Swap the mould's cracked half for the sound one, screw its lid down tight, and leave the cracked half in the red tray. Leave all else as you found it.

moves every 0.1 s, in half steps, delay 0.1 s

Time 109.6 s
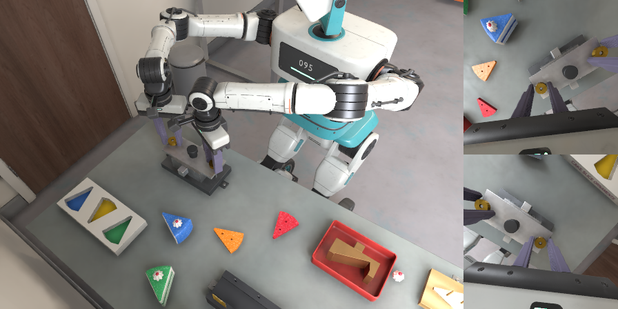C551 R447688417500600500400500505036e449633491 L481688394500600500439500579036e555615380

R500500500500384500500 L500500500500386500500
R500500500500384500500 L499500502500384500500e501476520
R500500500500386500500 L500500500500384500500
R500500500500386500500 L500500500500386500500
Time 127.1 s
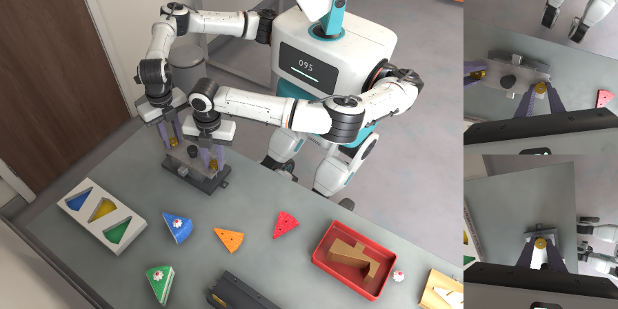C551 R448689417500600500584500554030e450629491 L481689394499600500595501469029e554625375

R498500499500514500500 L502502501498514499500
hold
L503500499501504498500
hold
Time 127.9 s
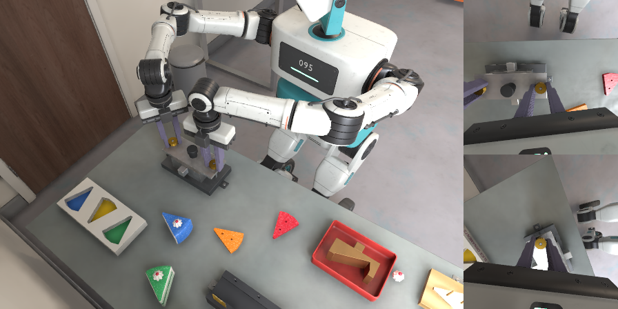C551 R448689417500600500594500534029e450629491 L481689394499600500587501450029e554626374

L501502498
hold
R498498499500504500500
hold
hold
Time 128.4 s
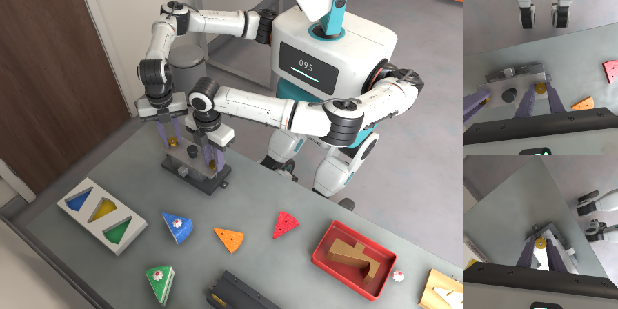C551 R448689417500600500598500522029e450629491 L481689394500600500579500439029e553627374

R498500499500502500519 L501502498501500498519
hold
hold
hold
R502498501 L500498500
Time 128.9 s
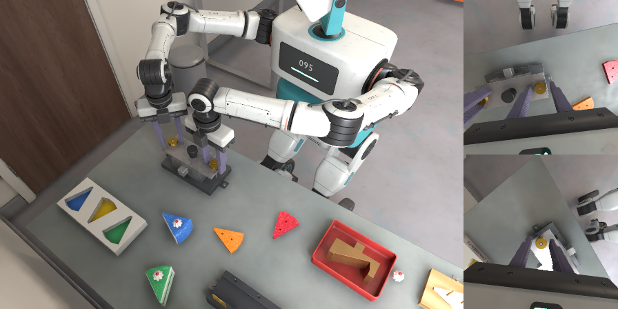C551 R447689417500600500598500521048e450629491 L481689394500600500579500439048e553627375

R502492501 L500492500
R500486500 L500484500
R500474504499492502500 L502474501499492502500
R500464512498480503522 L506466499498480503522
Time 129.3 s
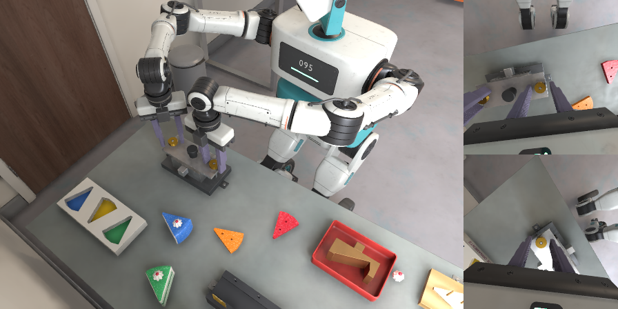C551 R447687417500600500598500521048e450628491 L481688394500600500579500439048e553626375

R498458525496462507500 L514460497498460506500
R495458537496446509500e497480548 L522462495499444509500
R495462552499432513500 L531466492500428512500
R495466563499422516500 L540472490501418513500e553464472
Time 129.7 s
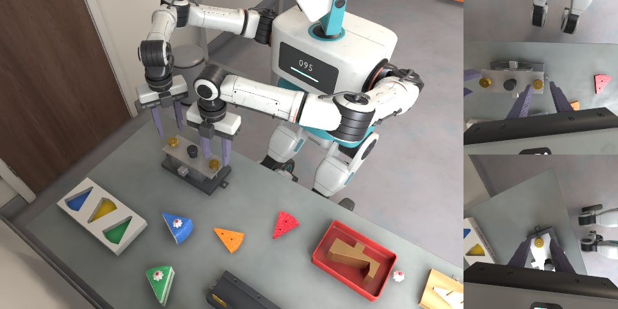C551 R447679422495600497588506547058e450624498 L484680393496600498593503463056e558621373

R493470567500418519500 L543476489504416512500e559464474
R492472568503418521500 L544478490506414513500
R493474569508420522500 L544480490506414516500
R493472569509420523500 L544480490509414515500
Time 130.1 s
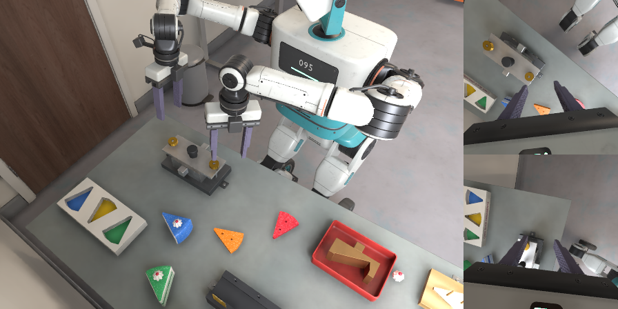C551 R445672436484598490543516589070e449624515 L493674391487599495595514526070e571613367

R493472569509418523500 L545480489511414516500
R494472568511420524500 L545480489513416518500e566472490
R496476562513430525500 L544480490514416519500
R495480552512442522500 L546480491517416518500
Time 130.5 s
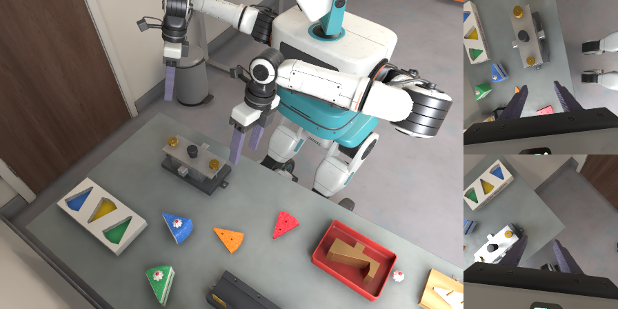C551 R444666452474595483481512597070e451628533 L503669389478597491557521579070e586607363

R496486536510458514500 L545480489519418519500
R498492522508474510500 L544480488519420519500
R498496511504488505500 L540482490519428519500e562484504
L533484493518438516500
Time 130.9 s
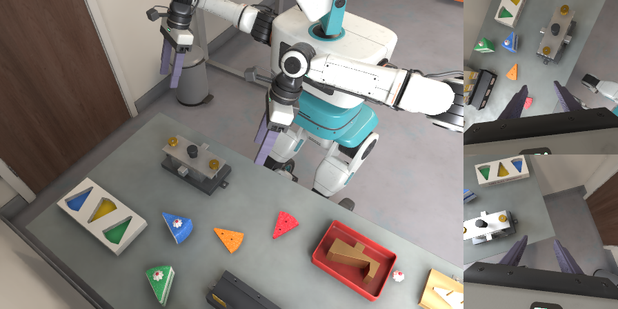C551 R443662460468593480448501586070e454631541 L513665386470595487496512599070e601604362

R500500500 L525488495512456510500
L514492497507472507500
L506496499
L503500499502496501500
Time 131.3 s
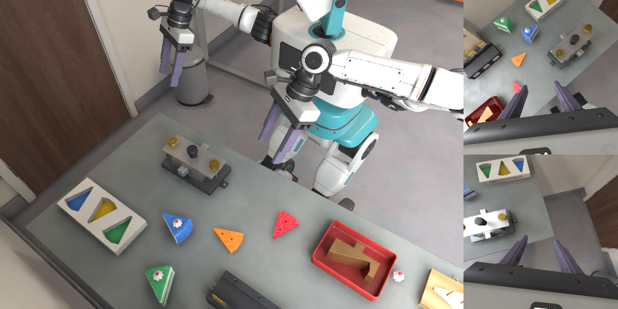C551 R443662461468593480447500585070e454632542 L519662385466593485461501592070e610602363

hold
hold
hold
hold
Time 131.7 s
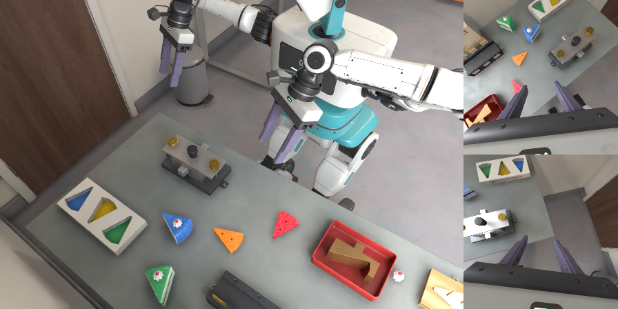C551 R443662461468593480448500585070e454631542 L519662385465593485459500591070e610602363

hold
hold
hold
hold
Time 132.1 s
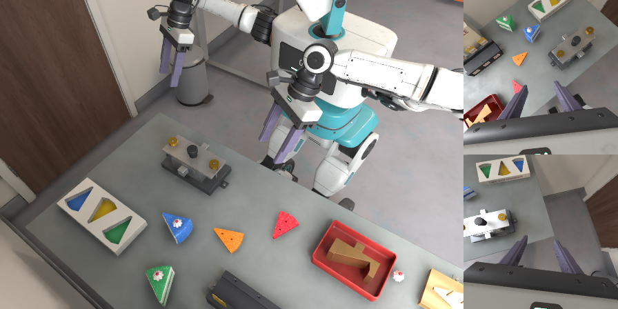C551 R443662461468593480448500585070e454631541 L519662385465593485459500591070e610602363

hold
hold
hold
hold
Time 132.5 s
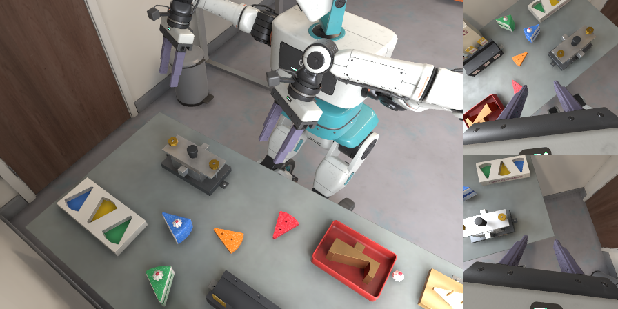C551 R443662461468593480448500585070e454631541 L519662385465593485459500591070e610602363

done
